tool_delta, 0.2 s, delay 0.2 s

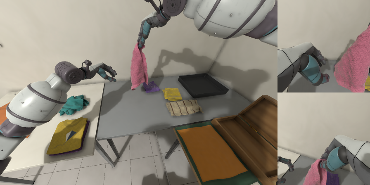R 10 149 585, -39 92 6, -17 -14 98, 0, tips 21 48 154, 29 63 155, 7 61 153. L -169 339 534, 68 70 22, 17 14 -98, 36, tips 21 -30 153, 30 -86 155, 6 -87 154. Base. Head -10 42. Camera 1415, 0 67 74, 100 0 0

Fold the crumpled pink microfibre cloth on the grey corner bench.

R500500500t505536484i499474488m500491496 L500500500500500500501t500501500i500499500m499500500 B500500500 E500500
